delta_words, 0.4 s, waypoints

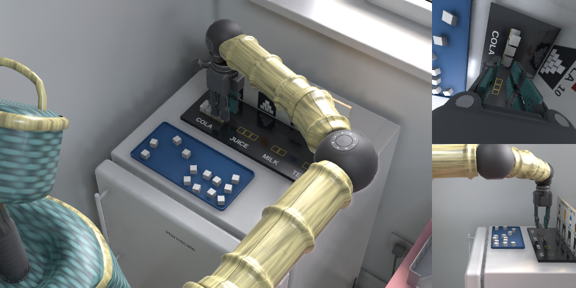R 17 1321 1251, 1 100 0, 60 0 80, 25. Base. Camera 2236, 0 76 65, 100 0 0

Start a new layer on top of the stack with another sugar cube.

R left 59 down 6 near 89 tipnear 1 ccw 14 B500500500
